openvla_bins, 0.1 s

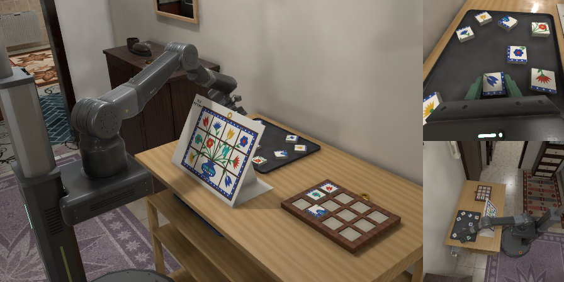R 161 -35 1895, 58 81 -10, -63 38 -67, 49. Base. Camera 854, -6 -89 -45

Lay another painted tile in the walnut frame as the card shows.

128 122 125 128 128 128 90 128 128 128
